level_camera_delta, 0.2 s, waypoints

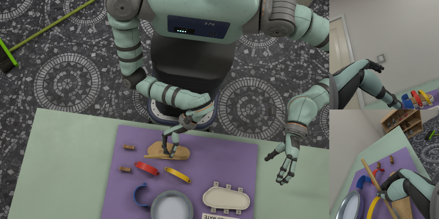R 17 1093 154, -8 25 -96, -84 51 20, 0, tips 13 33 104, 15 47 105, 4 44 105. L 320 949 91, -51 57 -64, -9 71 70, 81, tips 13 10 103, 18 -89 104, 3 -89 105. Base. Camera 1170, 0 96 28, 100 0 0

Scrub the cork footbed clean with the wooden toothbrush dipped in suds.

R438500509500500500500t499518492i502486494m499496498 L500500499501499501500 B501500501
